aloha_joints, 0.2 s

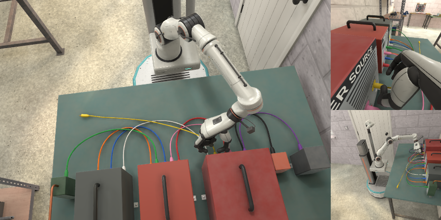R joints -23 36 62 -78 99 109, 793 104 931, 52 -8 -85, -15 -99 0, 21, tips 23 35 155, 24 94 156, 9 61 105, -14 57 93, -30 55 84. Torso joints 310. Base. Camera 1034 -56 2021, -40 -1 -92, 13 99 -7
[-0.406, 0.635, 1.077, -1.364, 1.725, 1.908, 0.16, 0.023, 0.035, 0.155, 0.024, 0.094, 0.156, 0.009, 0.061, 0.105, -0.014, 0.057, 0.093, -0.030, 0.055, 0.084, 0.310, 0.000, 0.000, 0.000]

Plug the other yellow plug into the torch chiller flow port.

[-0.369, 0.571, 1.167, -1.378, 1.774, 1.944, 0.14, 0.024, 0.037, 0.155, 0.024, 0.094, 0.156, 0.008, 0.061, 0.105, -0.014, 0.058, 0.094, -0.030, 0.056, 0.084, 0.310, 0.000, 0.000, 0.000]
